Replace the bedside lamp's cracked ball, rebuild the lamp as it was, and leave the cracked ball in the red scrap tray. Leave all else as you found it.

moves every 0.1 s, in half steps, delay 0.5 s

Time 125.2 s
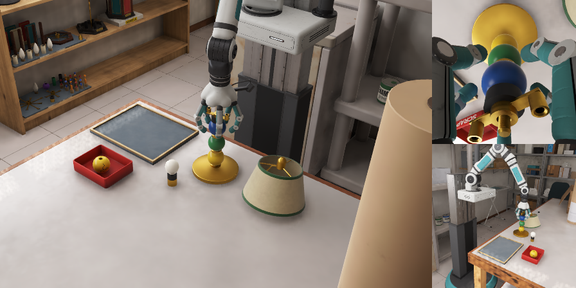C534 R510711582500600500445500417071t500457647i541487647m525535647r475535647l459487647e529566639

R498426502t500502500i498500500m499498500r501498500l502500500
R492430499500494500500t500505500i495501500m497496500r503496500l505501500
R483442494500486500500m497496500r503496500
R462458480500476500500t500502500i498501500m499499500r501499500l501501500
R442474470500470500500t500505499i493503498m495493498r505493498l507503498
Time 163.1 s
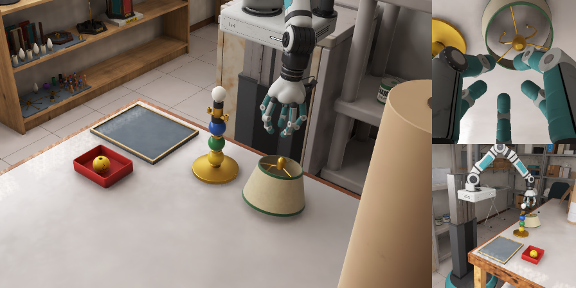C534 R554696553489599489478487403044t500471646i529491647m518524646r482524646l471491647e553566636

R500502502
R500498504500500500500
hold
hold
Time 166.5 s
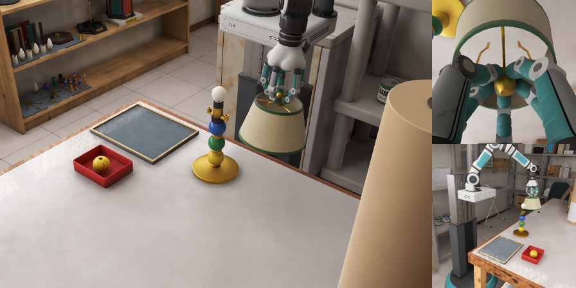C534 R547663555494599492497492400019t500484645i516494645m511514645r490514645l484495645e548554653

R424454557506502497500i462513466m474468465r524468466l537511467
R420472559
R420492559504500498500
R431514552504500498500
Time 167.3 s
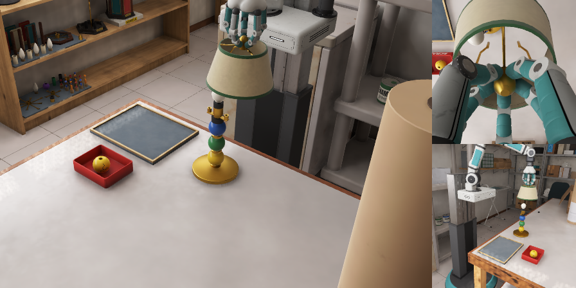C534 R519636575499600498497497400019t500484645i516495645m511515645r489514645l484495645e542547673

R498562504
R498550504
R498534504
R500516504
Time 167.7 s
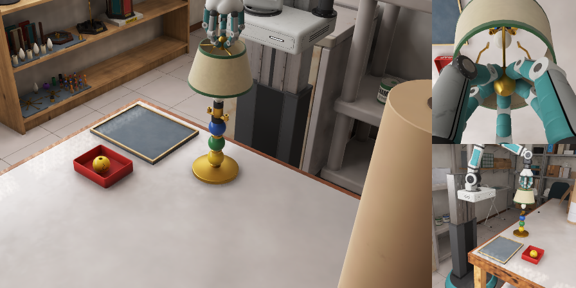C534 R510645581500600500497500400019t500484645i516495645m511515645r489514645l484495645e540547672

R500502504
hold
Rm474468464r525469465
R498498504
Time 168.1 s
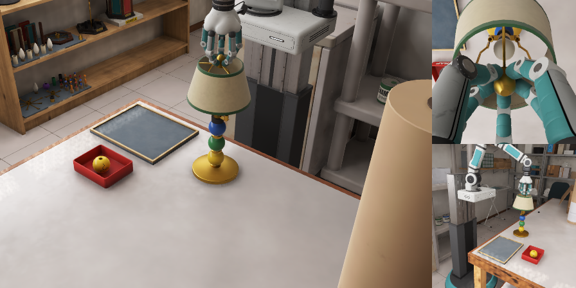C534 R509657581500600500497500400019t500484645i516495645m511515645r489514645l484495645e538548668

R498504504498502500500
R496510504496504498500
R496512504496504498500
R498514504
R500516504
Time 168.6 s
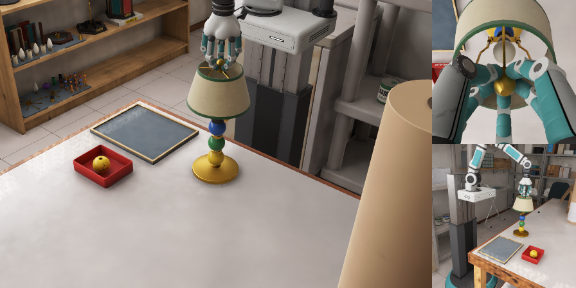C534 R510659582500600500497500400019t500484645i516495645m511515645r489515645l484495645e538549667

R500516504
R500518504
R500520504
R500520504
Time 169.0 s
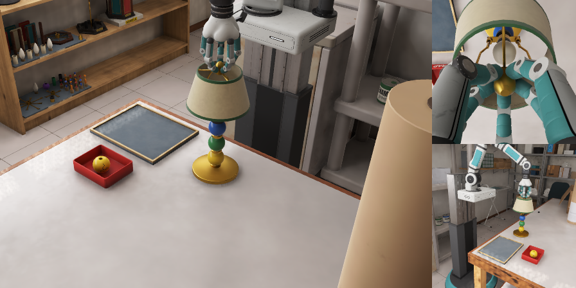C534 R509662582501600498494498400019t500484645i516495645m511515645r489515645l484495645e538549667

R498528504
R498528504i462512465m476467465r523468466l538512465
hold
hold
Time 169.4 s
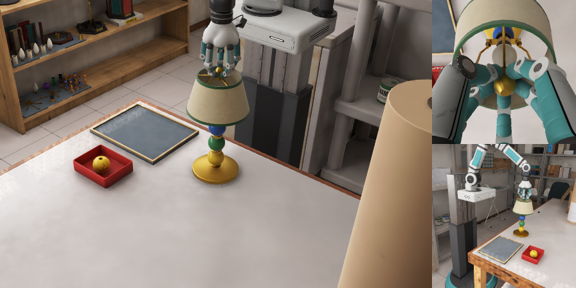C534 R509666582500600498494498400019t500484644i516495645m511515645r489514645l484495645e537549665

R498516504
R498506504
R498498504
R498492504
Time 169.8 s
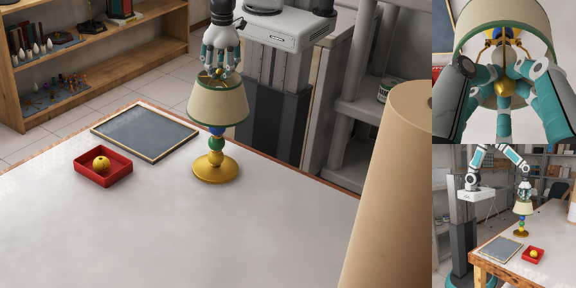C534 R509666582500600497494497400019t500484644i516495645m511515645r489514644l484495644e537550665

R498490504
hold
hold
R498494504
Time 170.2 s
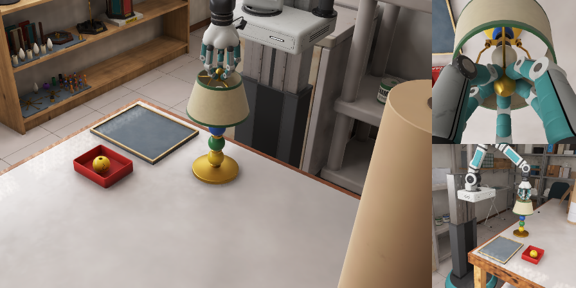C534 R509666582500600498494498400019t500484644i516495645m511514645r489514645l484495644e537550665

R498496504t500522485i469510476m480474476r519474477l531510476
Rt500508496i488504494m492490494r507490494l512504494
Rt500499500i499500500m500499500r500499500l501500500
Ri500500499m500500499r500500499l500500499
Rt500500499i500500499m500500499r500500499l500500499
R500500504t500500499m500500499r500500499l500500499
Rt500498499i501499499m501501499r499501499l498499499
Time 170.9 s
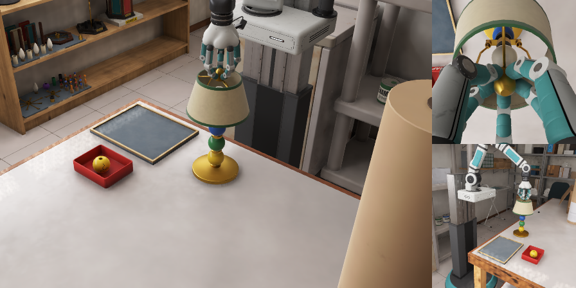C534 R509666582500600498494498400020t500484644i517495645m511515645r489515645l484495645e537549665

Rt500492500i507498500m503505500r496506500l492497500
Rt500490501i510496500m505508500r494509501l489496501
Rt500492502i508497501m504506501r495506502l492497502
Ri504499501r498503501l496499501
hold
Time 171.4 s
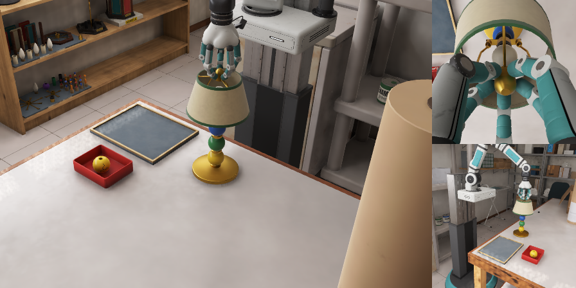C534 R509666582501600498494498400025t500481645i519494646m513517646r488517645l482494645e537549665

R498494502
R498478502
R500460504
R501444510
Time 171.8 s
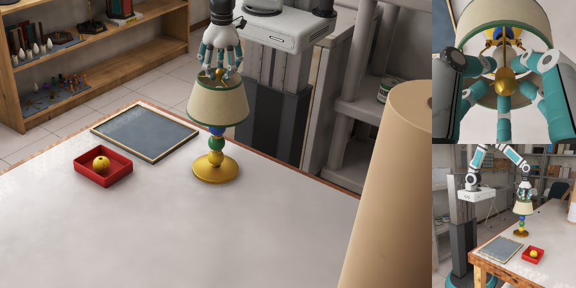C534 R509666582501600498494498400043t500471646i528491646m518524646r483524646l472491646e537549665

R500436518
R503436542
R505440566
R505450582
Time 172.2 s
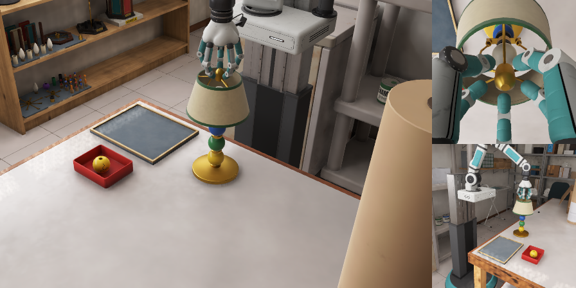C534 R509662582500600498494498400044t500470646i529491646m518524646r483524646l472491646e538549667

R506460590
R506470590
R507478584
R505486566
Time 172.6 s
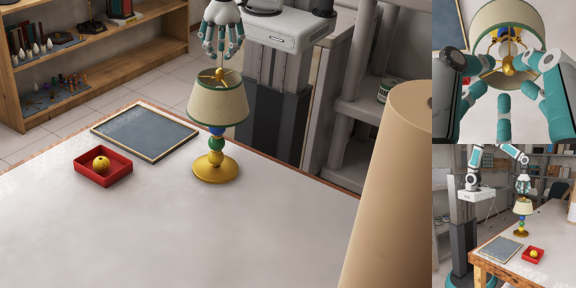C534 R510648590500600498494498400044t500470646i529491646m518524646r483524646l472491646e542545680

R501492544
R498496522
hold
hold
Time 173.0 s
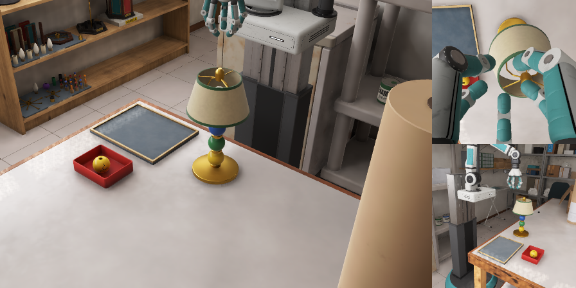C534 R512641609500600497494497400044t500470646i529491646m518524646r483524646l472491646e549544698

hold
hold
hold
R498500500
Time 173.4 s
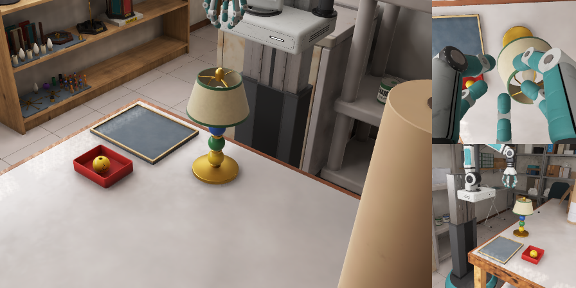C534 R512640615500600498494498400044t500470646i529491646m518524646r483524646l472491646e551544704

hold
hold
hold
hold
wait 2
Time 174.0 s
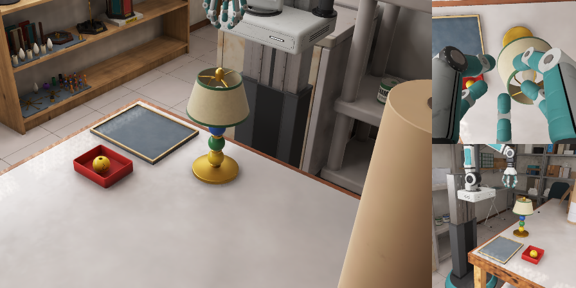C534 R512640614500600498494498400044t500470646i529491646m518524646r483524646l472491646e551544703

hold
hold
hold
hold
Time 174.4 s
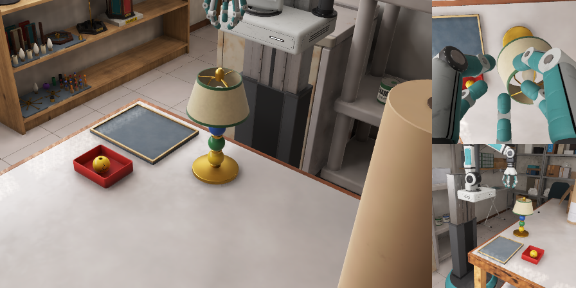C534 R512640614500600498494498400044t500470646i529491646m518524646r483524646l472491646e551544703

hold
hold
hold
hold
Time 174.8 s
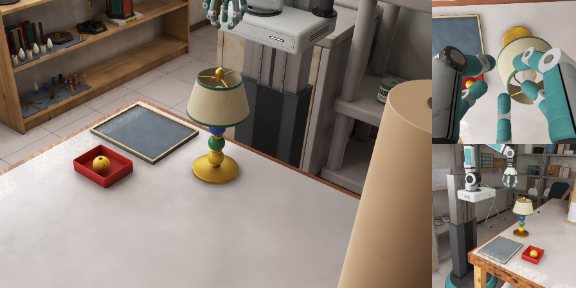C534 R512640614500600498494498400044t500470646i529491646m518524646r483524646l472491646e551544703

done
